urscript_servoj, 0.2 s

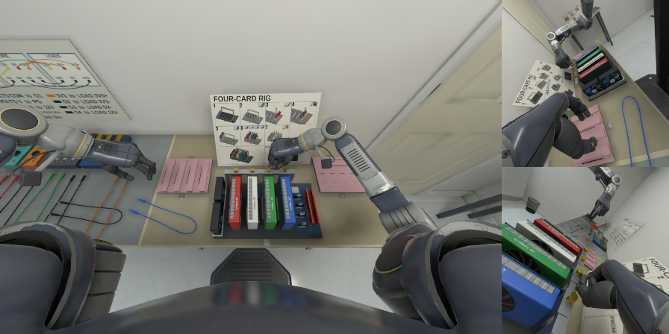R joints 51 49 -73 90 93 -77 -63, 444 -83 121, 0 26 -97, 1 97 26, 0, tips 35 65 102, 20 42 63, 5 40 64, -10 37 59, -22 37 55. L joints 92 93 -92 101 128 -76 -77, 350 333 209, 0 0 -100, -18 98 0, 39, tips 15 -20 124, 23 -73 125, 7 -74 125, -10 -40 66, -21 -39 59. Torso joints 617. Base. Head 0 57. Camera 104 0 645, 54 0 -84, 0 -100 0
servoj([0.8833, 0.8466, -1.2689, 1.5623, 1.6192, -1.3453, -1.0916]) # right
rq_move(255) # right
set_thumb([0.035, 0.065, 0.102]) # right
set_index([0.020, 0.042, 0.063]) # right
set_middle([0.005, 0.040, 0.064]) # right
set_ring([-0.010, 0.037, 0.059]) # right
set_little([-0.022, 0.037, 0.055]) # right
servoj([1.6132, 1.6195, -1.6144, 1.7572, 2.2367, -1.3347, -1.3480]) # left
rq_move(152) # left
set_thumb([0.015, -0.020, 0.124]) # left
set_index([0.023, -0.073, 0.125]) # left
set_middle([0.007, -0.074, 0.125]) # left
set_ring([-0.010, -0.040, 0.066]) # left
set_little([-0.021, -0.039, 0.059]) # left
set_torso([0.617])
set_base([0.000, 0.000, 0.0000])
set_head([-0.0011, 0.9993])

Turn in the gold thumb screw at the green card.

servoj([0.7963, 0.8679, -1.2750, 1.5356, 1.6116, -1.2808, -1.0574]) # right
set_thumb([0.036, 0.065, 0.102]) # right
servoj([1.6074, 1.6171, -1.6174, 1.7505, 2.2354, -1.3347, -1.3493]) # left
set_middle([0.007, -0.073, 0.125]) # left
set_little([-0.021, -0.039, 0.060]) # left
set_head([-0.0030, 0.9984])
